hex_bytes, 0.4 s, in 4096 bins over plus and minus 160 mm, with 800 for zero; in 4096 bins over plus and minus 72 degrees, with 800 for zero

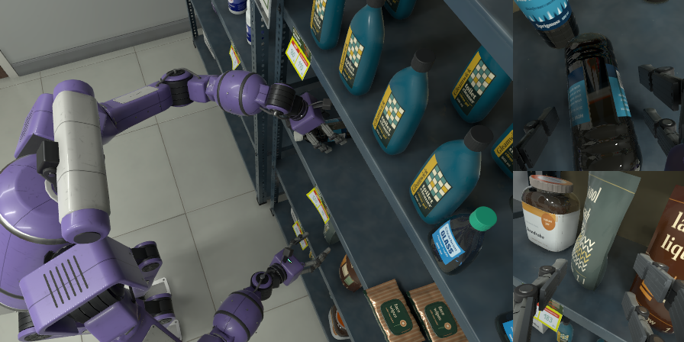R 173 1397 477, 72 31 62, 65 0 -76, 80. L 210 1088 744, 64 76 11, 17 0 -98, 104. Camera 2027, -1 88 48, 100 2 0

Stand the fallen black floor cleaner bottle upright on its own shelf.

8007FF80080080080060F8067F77FF8097FE7F6800
